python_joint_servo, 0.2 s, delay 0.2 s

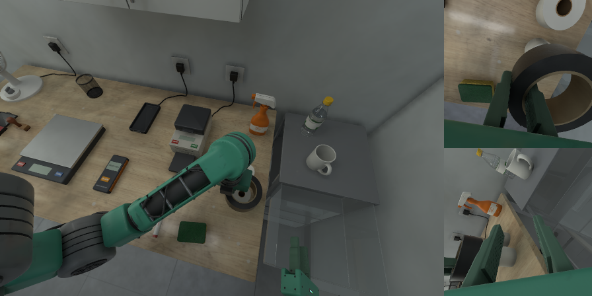R joints -8 -66 62 92 69 -38 171, 431 -58 339, 75 58 -31, 26 -69 -67, 45. L joints -8 -48 81 81 65 -153 113, 352 184 355, 0 0 -100, 65 -76 0, 20. Torso joints 379. Base. Head 55 60. Camera 238 55 920, 29 41 -87, 82 -57 0
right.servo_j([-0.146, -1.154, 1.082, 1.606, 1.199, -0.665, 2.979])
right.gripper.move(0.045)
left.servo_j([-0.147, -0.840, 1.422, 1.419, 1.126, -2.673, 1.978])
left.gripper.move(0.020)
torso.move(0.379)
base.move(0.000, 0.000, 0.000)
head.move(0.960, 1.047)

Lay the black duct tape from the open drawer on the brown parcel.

right.servo_j([-0.141, -1.151, 1.082, 1.605, 1.202, -0.672, 2.977])
left.servo_j([-0.150, -0.836, 1.423, 1.415, 1.126, -2.671, 1.980])
left.gripper.move(0.001)
base.move(-0.056, 0.024, 0.134)
head.move(0.959, 1.047)
